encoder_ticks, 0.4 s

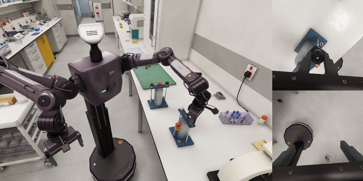R joints 15 133 -9 131 -66 37 130, 324 -379 314, 0 0 -100, 0 -100 0, 110. L joints 112 20 -127 56 -77 33 121, 628 233 241, -1 0 -100, -4 -100 0, 28. Torso joints 862. Base. Camera 775 -417 901, -56 59 -59, 73 68 -1
2222,3566,1947,3542,1295,2466,3525,110,3318,2272,606,2688,1168,2422,3426,28,862,0,0,2048

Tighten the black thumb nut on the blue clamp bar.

2223,3566,1947,3543,1295,2466,3525,110,3369,2254,495,2737,1270,2501,2938,22,862,0,0,2048
